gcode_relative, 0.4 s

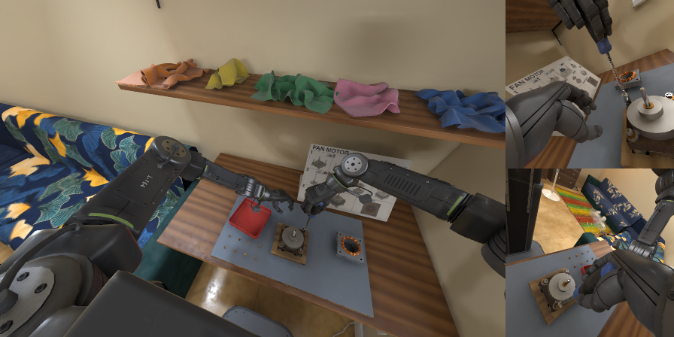R 474 -68 245, -6 -6 -100, -45 89 -2, 20, tips 13 20 104, 20 51 105, 5 53 105, -9 36 47, -18 35 43. L 520 20 141, -3 -42 -91, -52 78 -35, 26, tips 12 -20 104, 20 -59 106, 5 -58 105, -8 -34 55, -18 -33 50. Base. Camera 130 26 753, 66 23 -71, 33 -94 0

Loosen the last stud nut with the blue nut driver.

T1 G91 G1 X-0.3 Y0.2 Z5.5 A0.1 B-0.1 C2.5 S5.2
T2 G91 G1 X0.3 Y0.5 Z-0.2 A0.0 B0.0 C0.0 S25.9
